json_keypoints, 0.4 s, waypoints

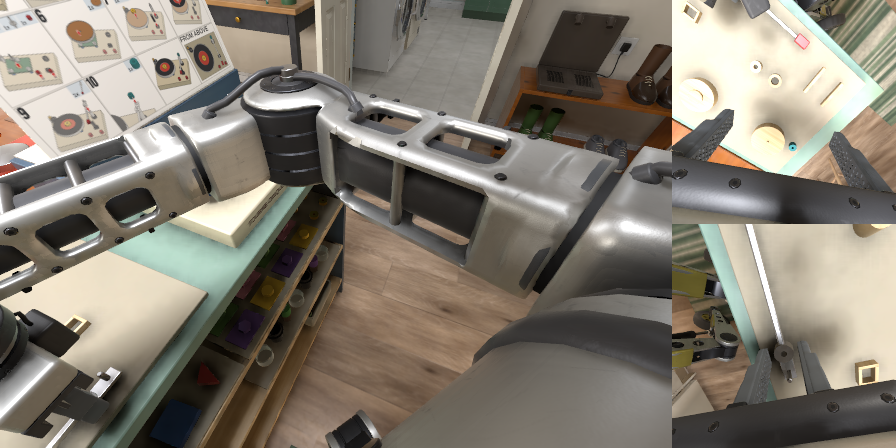R 314 145 31, -1 0 -100, 81 58 0, 32. L 290 352 210, 0 0 -100, -87 50 0, 110. Base. Head -32 48. Camera 107 -42 390, 57 -35 -74, -53 -85 0
{"right": {"points": [314.7, 144.0, 150.5, 292.9, 129.6, 30.6, 335.0, 159.6, 30.5]}, "left": {"points": [289.9, 351.5, 330.0, 233.9, 384.1, 209.8, 346.9, 319.7, 210.1]}, "base": [0.0, 0.0, 0.000], "head": [-0.558, 0.836]}

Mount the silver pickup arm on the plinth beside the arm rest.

{"right": {"points": [314.7, 143.9, 143.5, 292.8, 129.6, 23.6, 335.0, 159.6, 23.5]}, "left": {"points": [289.8, 351.5, 330.0, 233.9, 384.1, 209.8, 346.8, 319.7, 210.1]}, "head": [-0.555, 0.836]}
